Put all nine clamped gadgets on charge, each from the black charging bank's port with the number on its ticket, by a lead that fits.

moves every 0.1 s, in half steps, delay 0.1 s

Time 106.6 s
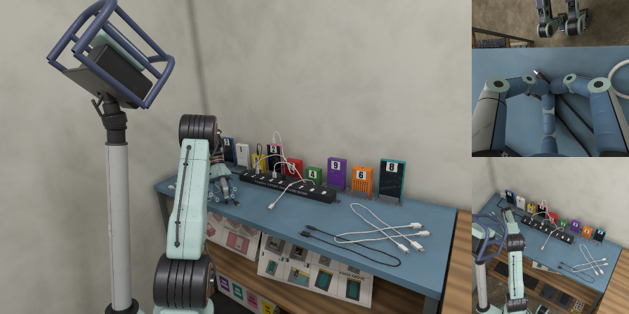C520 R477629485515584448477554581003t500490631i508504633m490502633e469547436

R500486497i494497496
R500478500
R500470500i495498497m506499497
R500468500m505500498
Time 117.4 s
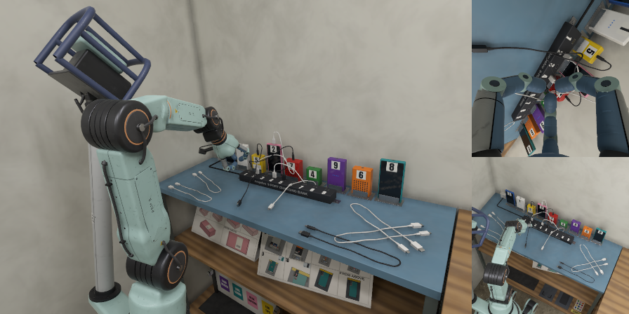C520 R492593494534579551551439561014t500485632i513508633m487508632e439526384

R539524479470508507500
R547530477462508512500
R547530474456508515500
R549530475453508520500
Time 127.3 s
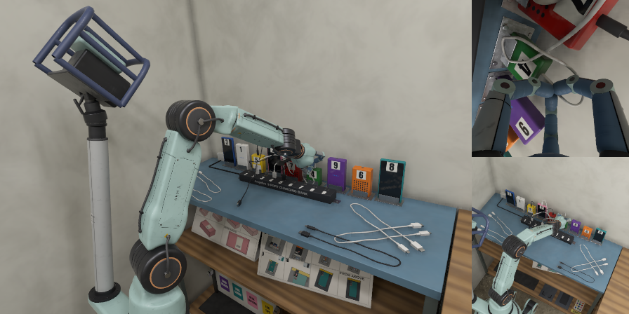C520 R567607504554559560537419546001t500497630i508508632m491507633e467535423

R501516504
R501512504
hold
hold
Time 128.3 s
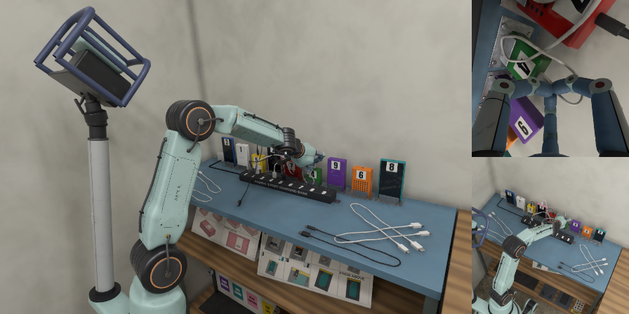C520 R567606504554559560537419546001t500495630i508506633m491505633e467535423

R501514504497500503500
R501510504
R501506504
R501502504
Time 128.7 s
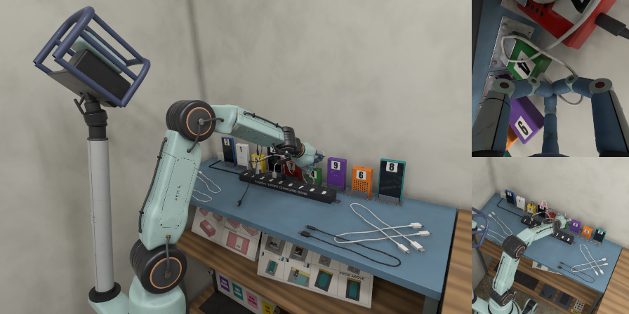C520 R567606504554560559538420546001t500496630i508506633m491505633e467535423

R501500504
hold
hold
R499494499
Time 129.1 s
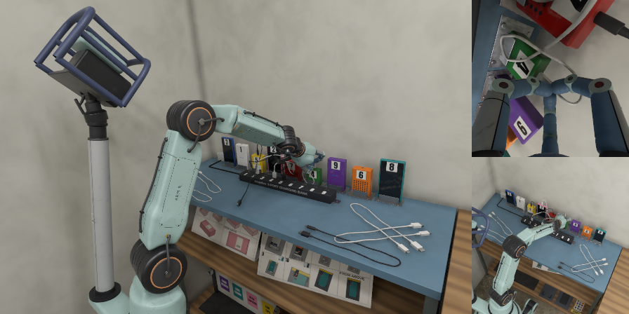C520 R567606505554560559538420547000t500495630i508505633m491504633e467535423

R494486494t500502498i491495493m510495492
R482472481t500495501i499499497m502500497
R468462464t500491502i505503500m496504500
R454462447500500503500i507504501m494504501
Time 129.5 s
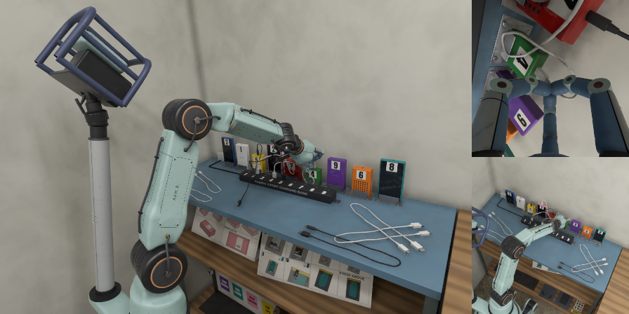C520 R563601501554560559538420547003t500490631i508504631m492504632e462532419

R449468438499498504500
R442474428494496514500
R432484427490494524500t500499500
R420500438481488535500
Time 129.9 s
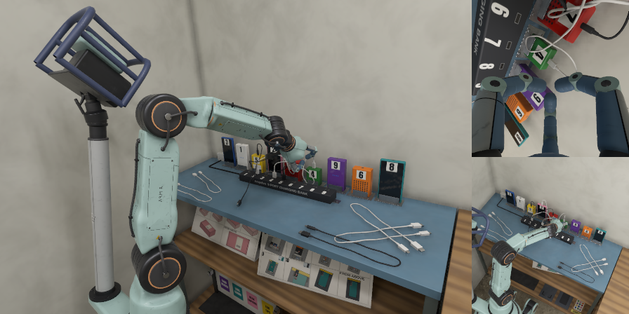C520 R552595488548565559543424549014t500485633i514508633m487507633e452528413

R410514456472482543500
R413524482465480548500
R418528504461478549500
R422530514455478546500
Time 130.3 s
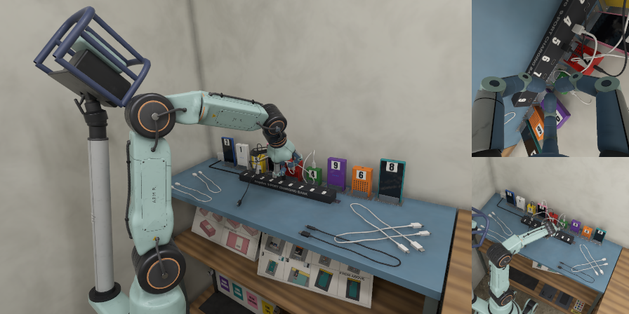C520 R531600481513588545555456571015t500485632i514508633m487507633e449527411

R425530517450478540500
R426528519447480534500
R425530520443482530500
R425532520442482523500
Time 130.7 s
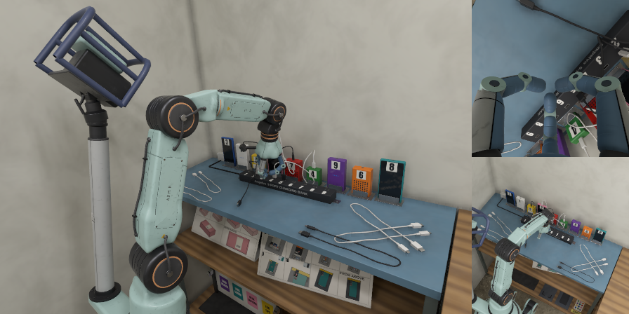C520 R516605483488598513551495586015t500485632i514508633m487507633e457530417

R426532519440482519500
R429536519440482513500
R435540516446484508500
R446544513453486506500
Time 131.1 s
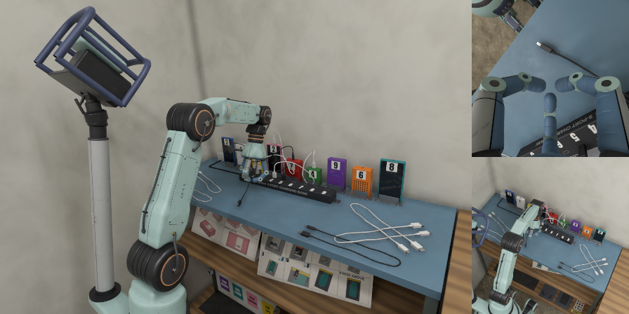C520 R500613486478592469538538584015t500485632i514508633m487507633e465538433

R462542509463490505500
R480528505480494502500
R493508501493498501500
R499500499
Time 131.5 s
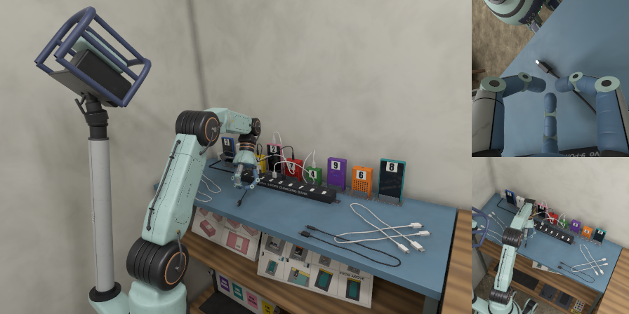C520 R493619487478583448532556576015t500485632i514508633m487507633e467546445

hold
hold
hold
R494504497513498496500
R489508491527496491500
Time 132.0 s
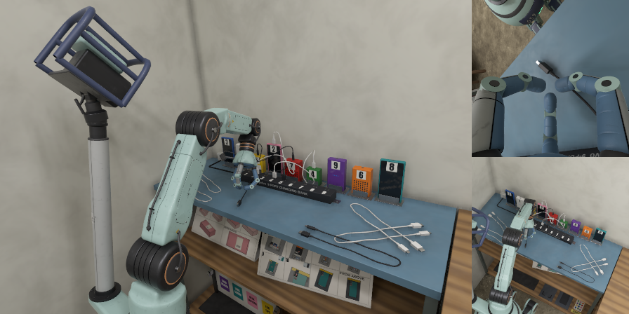C520 R493619487478582448532557576015t500485632i514508633m487507633e468546445

R485510487537494486500
R483512486541492485500
R482514487546492484500
R482516484548492484500
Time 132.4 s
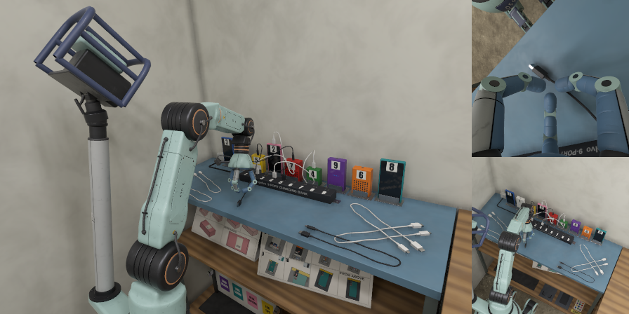C520 R490622485489596472532530590015t500485632i514508633m487507633e458533427

R483522486543492487500
R490526490531494489500
R500522494517496495500
R509514494
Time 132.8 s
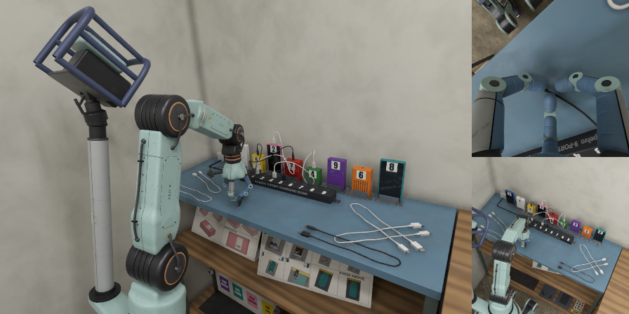C520 R487627483499600497529503596015t500485632i514508633m487507633e452528415

R514506495
R519504493
R519502493
R517500495
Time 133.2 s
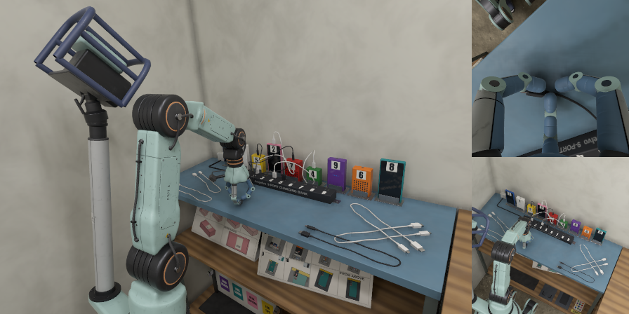C520 R491629482499600500528500596014t500485632i514508633m487507632e452528414

R516500493
R511500495
R506500497
hold
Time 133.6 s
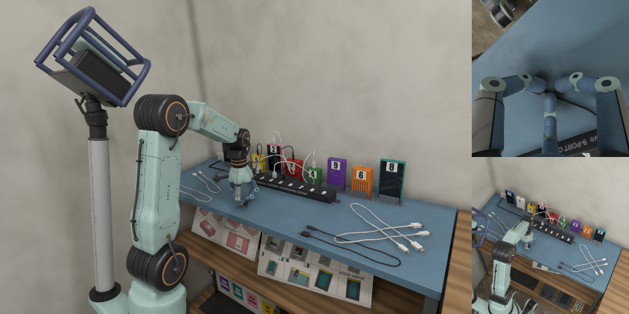C520 R493629480499600500528500596015t500485632i514508633m487507633e452528415

hold
R501500501490500501500
R501502501480500505500
R501506501470500509500
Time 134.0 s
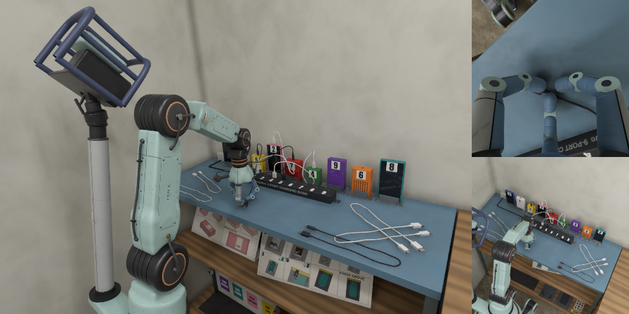C520 R494629480499600498528503596015t500485632i514508633m487507633e453529416

R500506500466500511500
R499506501464500509500
R500506500464500509500
R500506500467500509500m499501501
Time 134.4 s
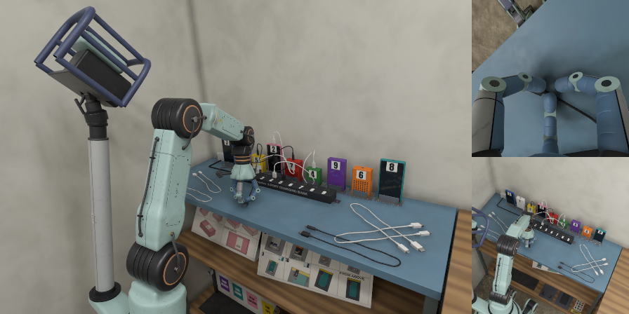C520 R494630480491595471527530592014t500485632i514508633m487507632e461536431

R500508500474500508500
R499506499486500505500
Rm498502503
hold
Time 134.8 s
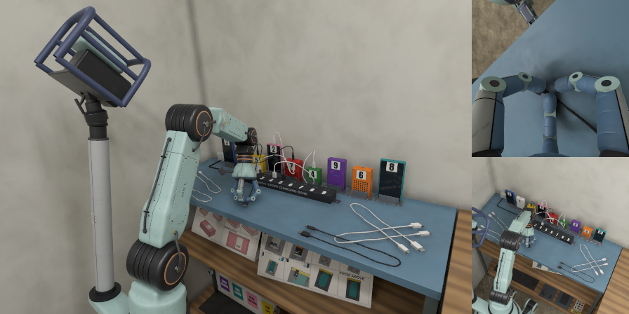C520 R494630480487590458525544586014t500484632i514507632m488506630e464539437

Rm497503504
hold
Rt500505500i496498500m501500503
R499508496m502499502
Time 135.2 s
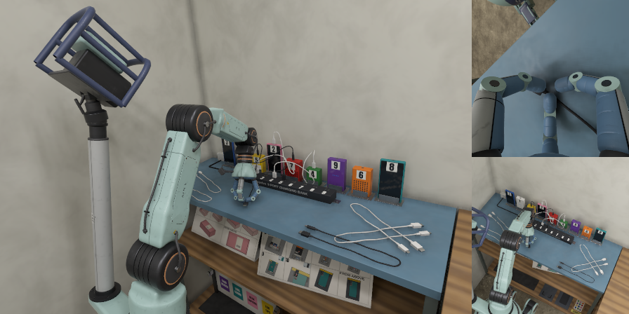C520 R494630480487589457525545586014t500485632i514508632m488506631e464539437

R497510494t500505500i496498500m503499502
Rt500505500i496498500m503500502
R496508496499500501500t500505500i496498501m502500502
R497506497496500501500t500505500i496498501m503500502
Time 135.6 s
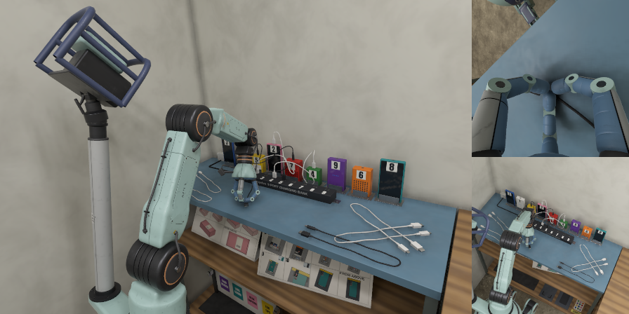C520 R494630479487589457525545586002t500492633i508504632m492503630e464539437

R499506499491500503500t500505500i496498501
R499508499489500503500t500506499i496498500m503500502
R499508499487500504500t500507498i495497499m504499501
R499508499489500505500i494497499m504499501
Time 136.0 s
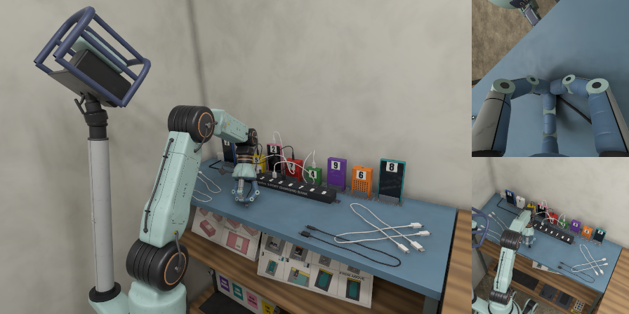C520 R493630479486587453525549583000t500493635i506503634m492503632e465541439

R499510499490500504500m500501500
Rt500506496i496498497m503500499
Rt500508494i493496494m506498497
R499504496m506498497
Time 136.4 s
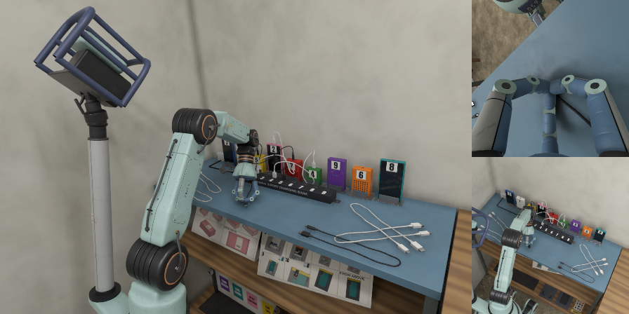C520 R493629479484583447524555580000t500494636i506503634m492503632e466543442

R497496497
R497484497
R499470499
R500462500
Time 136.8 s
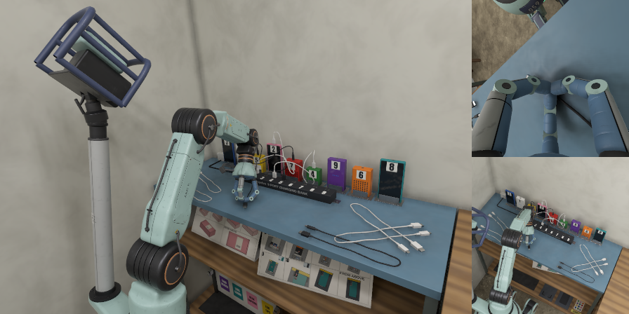C520 R493627479484583447524555580000t500495635i505504634m493504632e465542441

R500462500
R500476500
R500492500t500503497i496496497m503499499
Ri496497497
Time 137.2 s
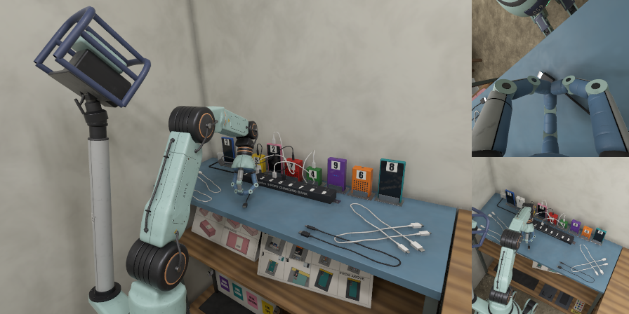C520 R493621479484583447524555580000t500494635i505504634m493504632e465541440

R500500500t500503496
Ri496497496m503499498
hold
R507496510499492501500t500502497i497498497m502499498
R519488523497480500500t500496498i502501498m498501499
R519488523497480500500t500491499i507504499m495503501
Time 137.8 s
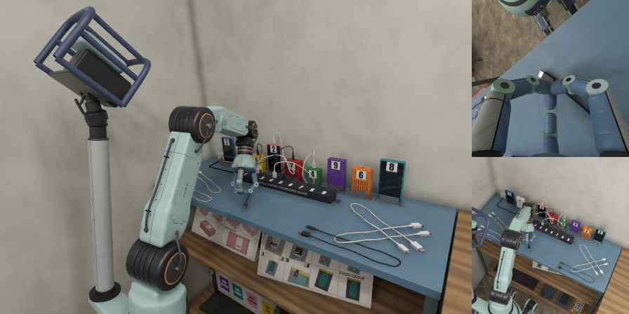C520 R494620480486583446520556580000t500493634i506504633m493504632e465543442

R510494513t500491499i508505500m494504501
Rt500494500
Rt500498500i503502500
Ri501500500
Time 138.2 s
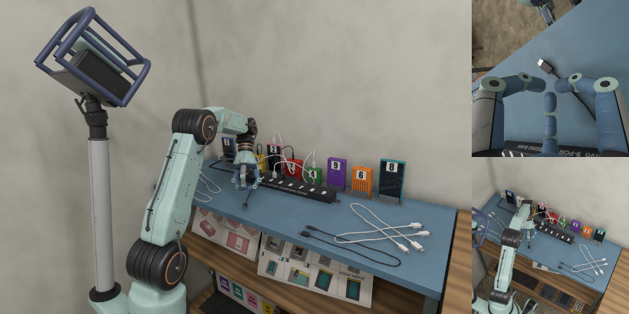C520 R496619483490582444514557581016t500484633i514509633m487507632e466544443

R500506494501498499500
R497514486t500501500i500499500
R495522480
R496526476500498500500i499499500
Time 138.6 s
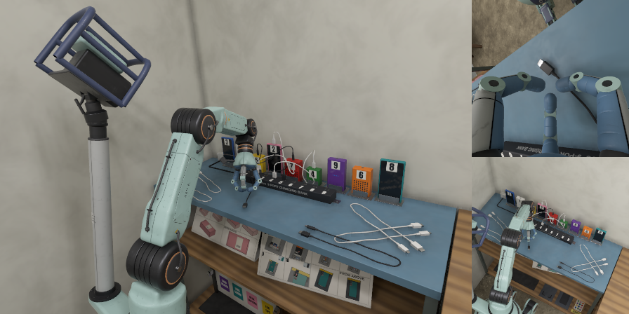C520 R496621481491583445514556582016t500484633i514508633m486508633e465543442

R496528476
R498526480501498499500
R497524486
R499518493
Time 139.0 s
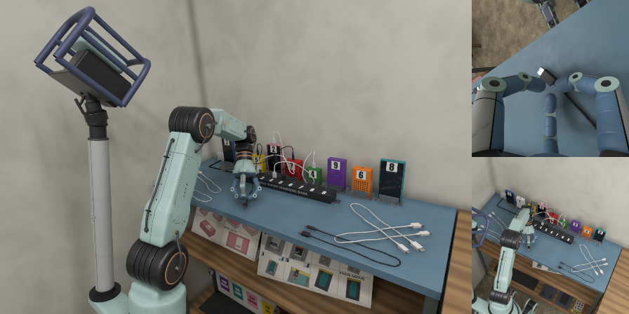C520 R495627476492583445513556582015t500484633i513508633m486508633e464541440

R501512499
R500510500
R500508500
hold
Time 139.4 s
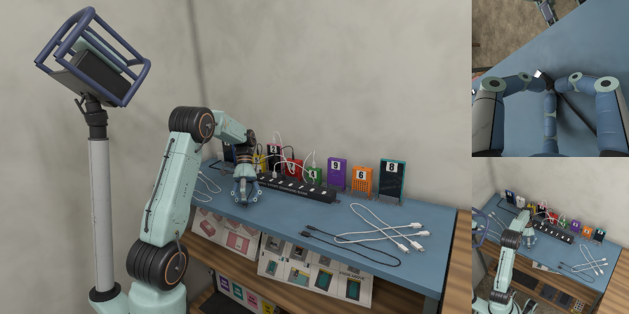C520 R495629476492583445513556582015t500484633i513507632m486507632e465542440

hold
Rt500501500i499500501m501501501
R500504500t500505500i496498500m504499500
R500508500
Rt500505500i495498500m505498500
Rt500505500i495499500m504499501
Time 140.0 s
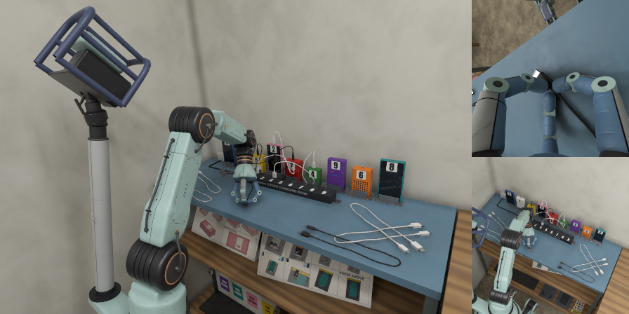C520 R495629476492583445513555582008t500488633i511504632m488505632e465542440

R500506497t500500499i499501500m501501500
Rt500502498i496499497m504500497
Rt500503497i494498495m505499495
Ri495499497m505499497
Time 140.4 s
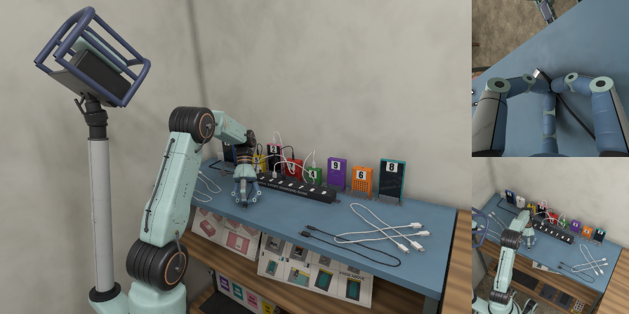C520 R495630476492583445513555582005t500490632i510504632m489504632e465542440

hold
hold
hold
hold
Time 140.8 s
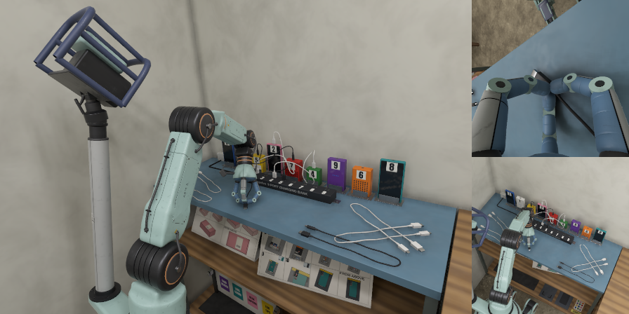C520 R495630476492583445513555582003t500491630i509503631m490503631e465542440

R500498497
R500490497
R500478500i496499498
R500468500t500501500
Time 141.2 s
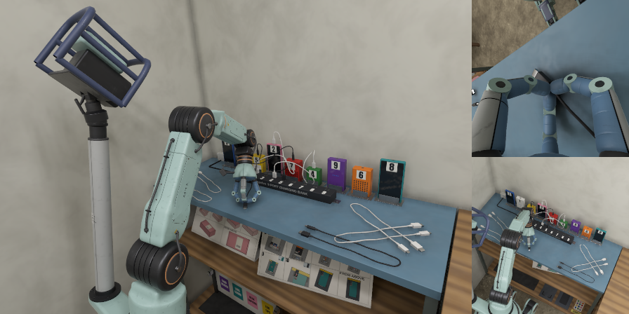C520 R495627476492583445513556582002t500492630i509503632m491504631e464541440

R500462500
R500462500
R500476500t500501500
R500492500m504499498
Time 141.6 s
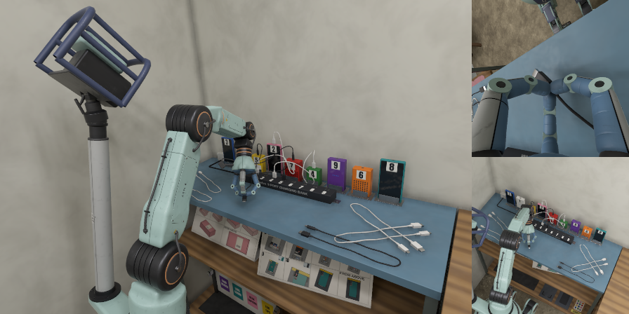C520 R495620476492583445513555582002t500492631i508504632m491504631e463540438

hold
Ri496499498
R500496500501500501500t500501500
R500476500507500502500
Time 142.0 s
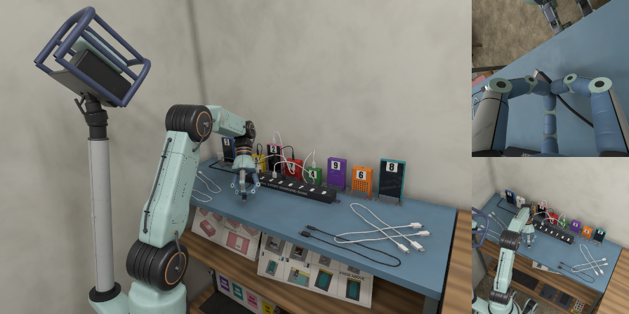C520 R495620476492583445513556582002t500492631i508504632m491504632e463540438

R504456499517504500500
R521450496531510501500i495498497
R541454494545514501500t500501499
R560466493555520500500
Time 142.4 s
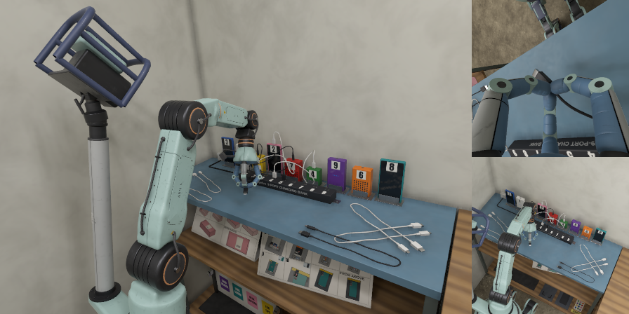C520 R498612476489591461517541590002t500492631i508504632m491504632e461536431

R569476491558524497500
R572482491560524493500
R571486493558524488500
R569486491558524483500
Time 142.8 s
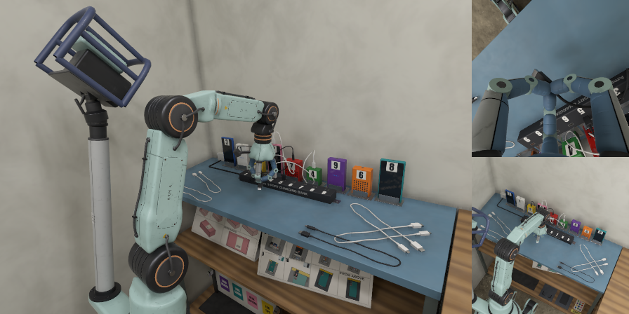C520 R515607475491599510535494593002t500492631i508504632m491504632e455529415

R571488493556526477500
R572488494551528473500
R575492500547528468500
R578500511540528467500
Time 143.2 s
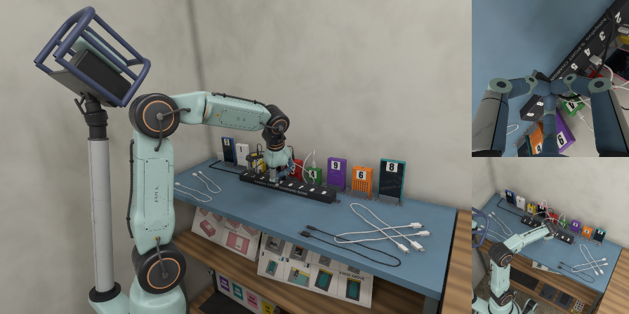C520 R529604475511589543546457578002t500492631i508504632m491504632e449527411

R573506521533528468500
R565516532526524475500
R553524541519518479500
R542526543513512485500
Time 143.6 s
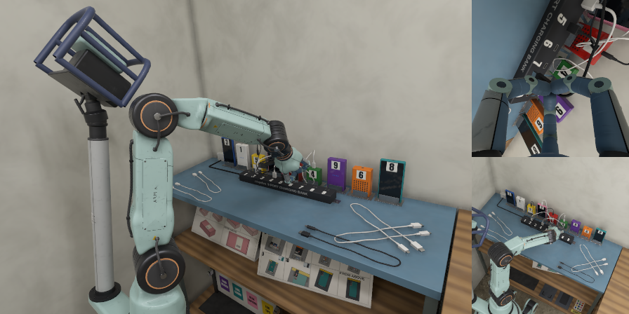C520 R545605480537573558547432556002t500492631i508503632m491504632e448527410

R533526543507510490500
R528522540504506493500
R522518534503504494500
R512512519
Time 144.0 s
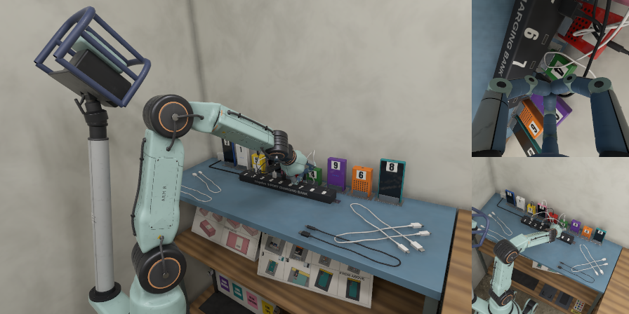C520 R553609489546567558545426550002t500492631i508503632m491504632e455529414

hold
R499500501501500499500
hold
hold
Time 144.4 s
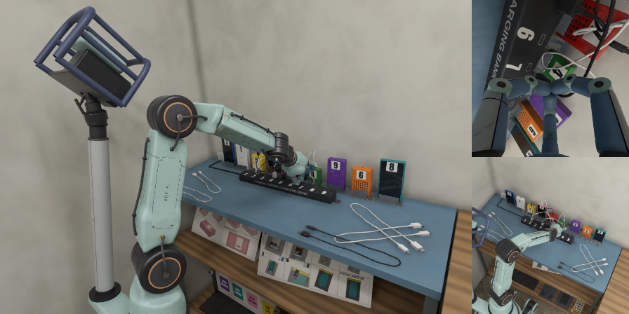C520 R554610490547566559544425549002t500492631i508503632m491504632e457530416

R496502499504502504500
R493506498510504507500
R493508498511506509500
R493508498510506507500
